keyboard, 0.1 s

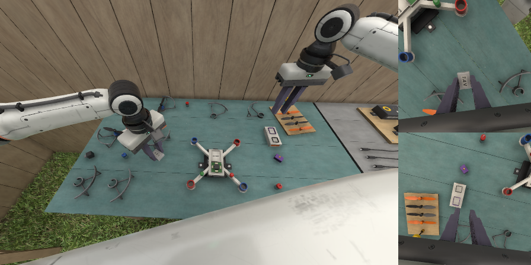R 303 351 367, 0 100 0, -100 0 -5, 25. L -160 448 234, 0 100 0, -55 0 -84, 29. Base. Camera 514, 0 80 60, 100 0 0

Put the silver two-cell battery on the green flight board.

L> d27 r5 e7 x10
